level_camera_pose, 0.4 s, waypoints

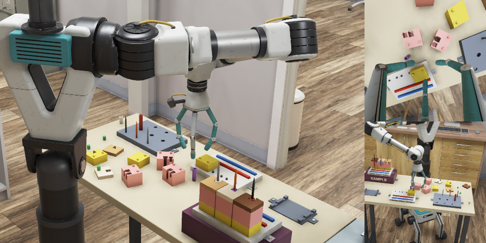R 62 827 1562, 0 100 1, 13 -1 99, 66, tips 0 -39 199, 34 20 200, -34 20 199. Base. Camera 902, 1 42 91, 100 -3 0
R515707641500600501513499599066t500500500i500500500m500500500 B500500500

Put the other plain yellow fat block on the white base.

R472710648501600500464500593069t500498500i502500500m499501500
